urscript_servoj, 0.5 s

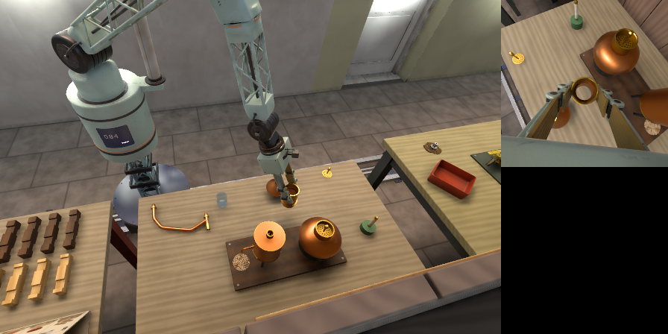R joints -52 53 112 1 -10 0, 558 682 164, 27 35 -90, 79 -61 0, 58. Torso joints 223. Base. Camera 1067 343 1027, -60 19 -78, 24 97 5
servoj([-0.9124, 0.9211, 1.9485, 0.0093, -0.1816, -0.0073])
rq_move(171)
set_torso([0.223])
set_base([0.000, 0.000, 0.0000])

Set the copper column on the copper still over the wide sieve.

servoj([-0.8694, 0.8380, 1.8017, 0.0316, 0.0537, -0.0263])
rq_move(177)
set_base([0.000, 0.000, -0.0001])
